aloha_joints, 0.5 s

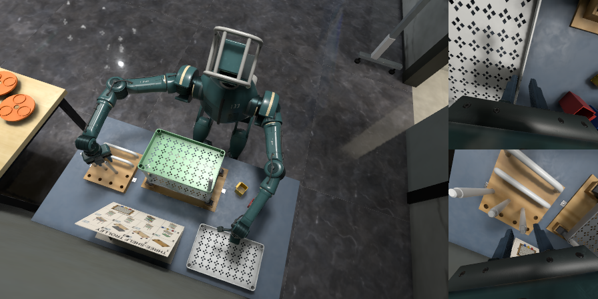R joints 100 62 -101 69 96 -89 -38, 514 -473 834, 0 1 -100, -70 71 1, 42. L joints 89 21 -118 42 -68 71 -73, 624 255 708, 0 -1 -100, -100 1 0, 26. Torso joints 246. Base. Camera 763 111 1949, -42 -3 -91, -30 95 10
[1.555, 0.367, -2.062, 0.728, -1.189, 1.236, -1.280, 0.23, 1.740, 1.074, -1.767, 1.207, 1.673, -1.554, -0.658, 0.38, 0.246, 0.000, 0.000, 0.000]

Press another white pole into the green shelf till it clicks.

[1.555, 0.367, -2.062, 0.728, -1.189, 1.236, -1.280, 0.23, 1.626, 1.072, -1.777, 1.206, 1.660, -1.429, -0.657, 0.38, 0.246, 0.000, 0.000, 0.000]
